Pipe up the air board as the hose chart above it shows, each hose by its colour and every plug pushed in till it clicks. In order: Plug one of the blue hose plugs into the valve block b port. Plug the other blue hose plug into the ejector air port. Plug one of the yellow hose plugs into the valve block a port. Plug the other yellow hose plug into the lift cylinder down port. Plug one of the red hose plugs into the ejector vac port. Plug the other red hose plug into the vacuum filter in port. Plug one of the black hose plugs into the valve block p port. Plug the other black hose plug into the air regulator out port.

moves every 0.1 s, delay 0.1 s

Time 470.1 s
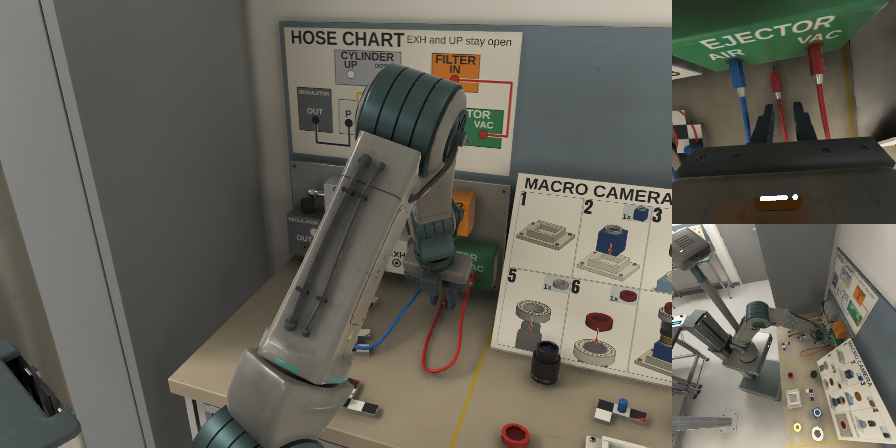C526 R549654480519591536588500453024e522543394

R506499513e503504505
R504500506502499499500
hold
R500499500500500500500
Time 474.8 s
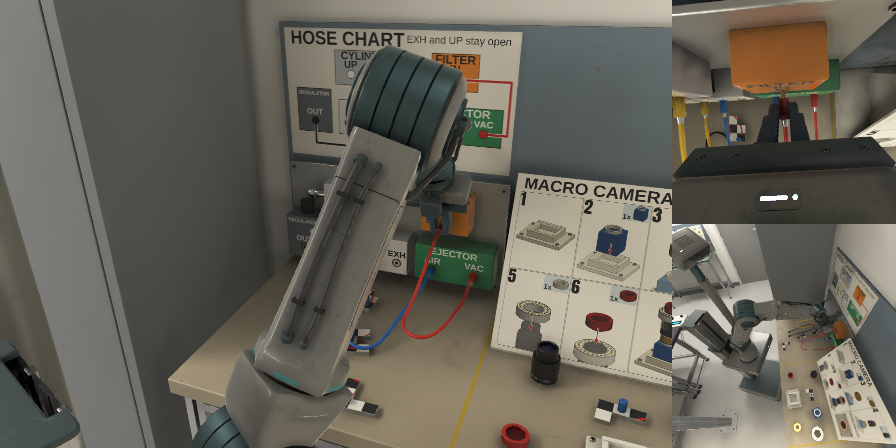C526 R547621487518589541592500461013e519536383

R503500506500500500500
R503500507
R504500509
R504500510
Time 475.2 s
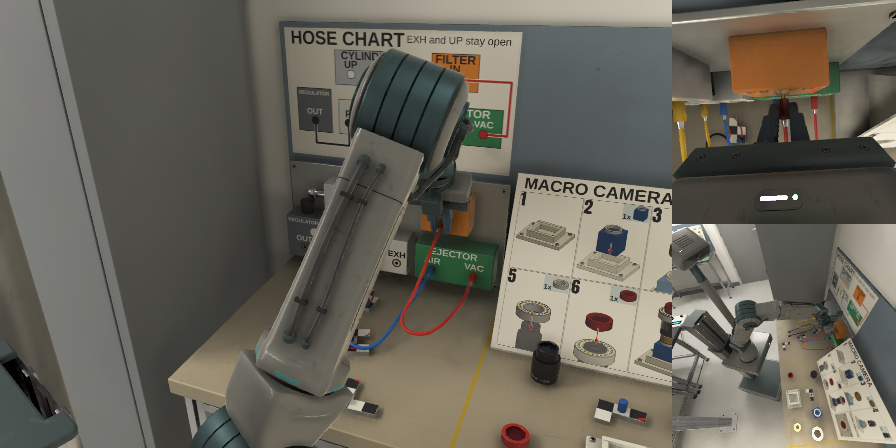C526 R548621488517590540592500461013e520538385

R505500510e506505503
R504500509
hold
R503500507
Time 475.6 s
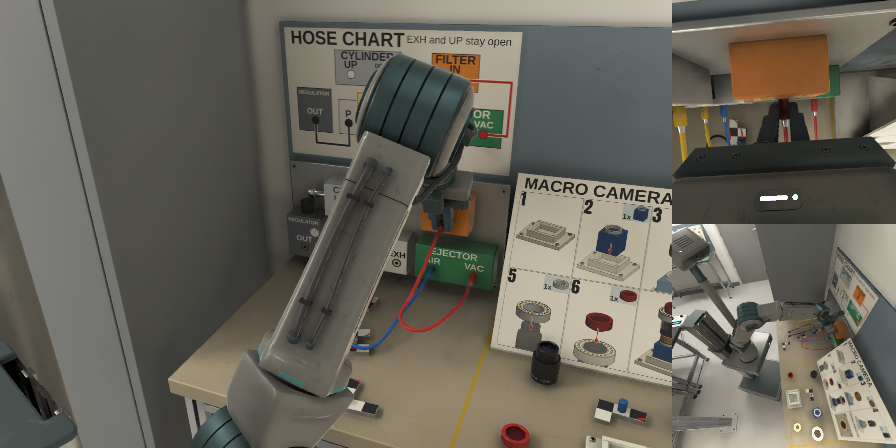C526 R548621489517590540592500461013e522539385

hold
R503500506
R502500504
R501500502502500499513
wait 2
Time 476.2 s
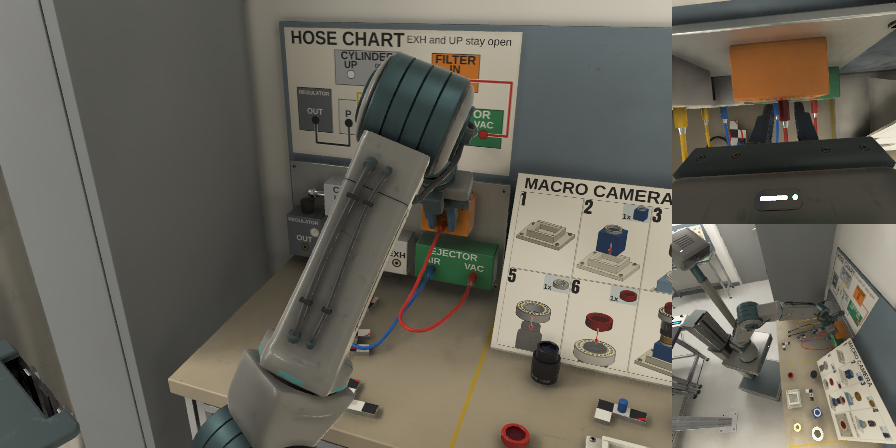C526 R549621490517590541592500460026e521538385

hold
R499497498
R497488495499500501500
R494479490498498501500
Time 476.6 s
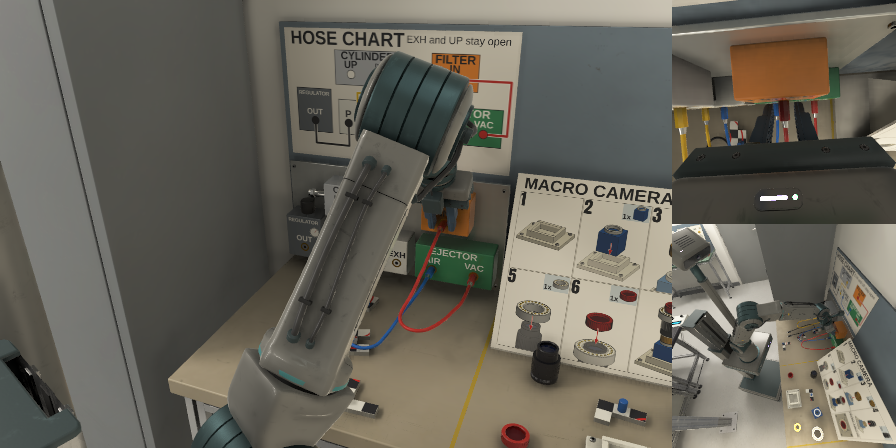C526 R548619489517590541592500461026e520537384

R489476486499493501500
R486479485500487500504
R485486486500483500500
R484494488499482501500
